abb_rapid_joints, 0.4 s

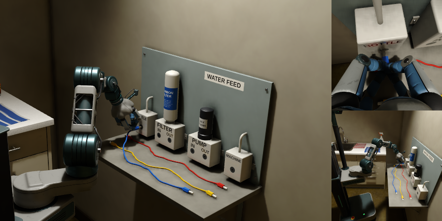R joints 41 -69 32 86 34 39 164, 703 -4 924, 46 -24 -85, -86 -35 -37, 3, tips 0 -11 151, 3 0 147, 0 11 152, -11 0 153. Torso joints 525. Base. Camera -915 -981 1698, 84 42 -34, 46 -89 4
MoveAbsJ [40.6,-69.0,31.6,85.7,33.5,38.7,164.0], vmax, fine, tool0;
g_MoveTo 2.8;
Set_thumb [0.0,-10.5,150.8];
Set_index [3.3,0.0,147.2];
Set_middle [0.0,11.2,152.5];
Set_ring [-10.8,0.0,152.7];
Set_torso [525.1];
Set_base [0.0,0.0,0.0];

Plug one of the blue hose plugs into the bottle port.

MoveAbsJ [40.5,-68.6,31.8,85.2,33.4,38.8,163.6], vmax, fine, tool0;
g_MoveTo 0.0;
Set_thumb [0.0,14.9,131.2];
Set_index [-29.2,0.0,115.0];
Set_middle [0.0,-30.4,110.0];
Set_ring [30.7,0.0,110.3];
Set_base [0.1,0.0,0.0];
